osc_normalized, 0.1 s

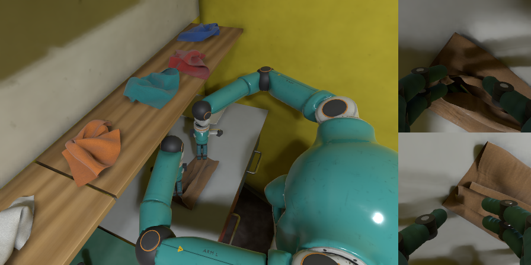R 493 -182 875, 8 0 -100, -45 89 -3, 39, tips 0 -29 146, 12 27 147, -12 28 146. L 511 5 875, 9 0 -100, 48 -87 5, 39, tips 0 29 146, 12 -27 147, -12 -27 146. Base. Camera 173 393 1659, 34 -61 -71, -91 -42 -7

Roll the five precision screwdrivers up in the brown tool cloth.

[0.000, 0.005, 0.008, -0.012, -0.014, 0.112, 0.37, 0.000, 0.000, 0.000, 0.000, 0.000, 0.000, 0.000, 0.000, 0.000, -0.001, -0.016, 0.011, -0.013, -0.015, 0.113, 0.37, 0.000, 0.000, 0.000, 0.000, 0.000, 0.000, 0.000, 0.000, 0.000, 0.000, 0.000, 0.000]
